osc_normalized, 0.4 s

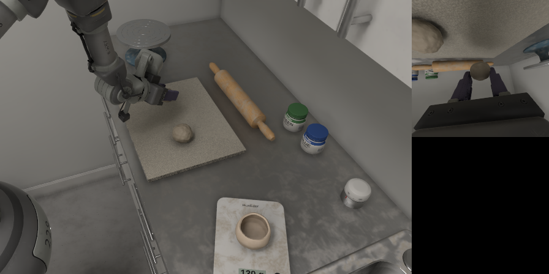R 538 315 123, 71 40 -57, -49 87 0, 41. Camera 297 -442 756, 31 62 -72, 92 -40 5

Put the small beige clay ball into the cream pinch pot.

[0.063, -0.596, 0.016, -0.009, 0.006, -0.268, 0.19]
